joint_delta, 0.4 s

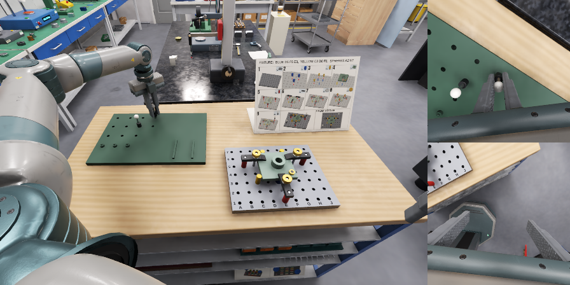R joints 103 55 -84 129 -74 98 -105, 453 -260 224, 0 0 -100, 0 -100 0, 128. L joints 86 67 -93 70 -89 83 -105, 604 641 46, 0 0 -100, 96 -30 0, 17. Torso joints 718. Base. Head 31 45. Camera 125 43 576, 60 36 -71, 51 -86 0

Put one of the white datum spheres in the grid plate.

R500500500500500500500500 L529471516596492545626483 B500500500
